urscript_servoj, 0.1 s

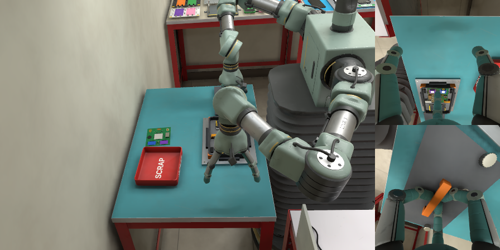R joints 111 31 -124 130 -111 73 -107, 367 -136 9, 0 0 -100, 100 1 0, 12, tips 0 -17 131, 10 7 130, -10 7 130. L joints 90 69 -79 123 -127 123 43, 384 343 94, 0 0 -100, 86 51 0, 142, tips 0 82 147, 71 -41 147, -71 -41 147. Torso joints 255. Base. Camera 403 1055 825, 10 -78 -62, -99 -6 -9
servoj([1.9311, 0.5379, -2.1565, 2.2717, -1.9301, 1.2677, -1.8612]) # right
rq_move(233) # right
set_thumb([0.000, -0.017, 0.131]) # right
set_index([0.010, 0.007, 0.130]) # right
set_middle([-0.010, 0.007, 0.130]) # right
servoj([1.5718, 1.2109, -1.3821, 2.1549, -2.2112, 2.1439, 0.7473]) # left
rq_move(0) # left
set_thumb([0.000, 0.082, 0.147]) # left
set_index([0.071, -0.041, 0.147]) # left
set_middle([-0.071, -0.041, 0.147]) # left
set_torso([0.255])
set_base([0.000, 0.000, 0.0000])

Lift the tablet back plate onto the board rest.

servoj([1.9255, 0.5366, -2.1593, 2.2696, -1.9373, 1.2645, -1.8580]) # right
rq_move(255) # right
set_thumb([0.000, -0.013, 0.130]) # right
set_index([0.007, 0.004, 0.127]) # right
set_middle([-0.007, 0.004, 0.127]) # right
servoj([1.5717, 1.2098, -1.3827, 2.1529, -2.2115, 2.1439, 0.7464]) # left
set_base([0.000, 0.000, 0.0003])
